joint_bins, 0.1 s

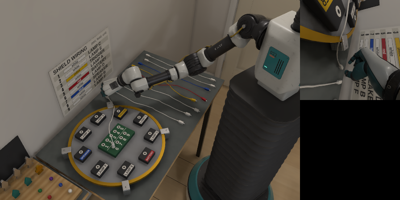R joints 20 31 57 -1 -35 -15, 513 -615 47, 3 -64 -77, 100 4 0, 13, tips 15 27 124, 15 67 125, 6 44 74, -10 40 66, -21 40 59. Torso joints 433. Base. Camera 940 421 1142, -39 -57 -72, -82 57 0

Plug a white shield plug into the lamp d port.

131 127 119 127 134 126 35 128 128 128 128 128 128 128 128 128 128 128 128 128 128 128 128 128 128 128
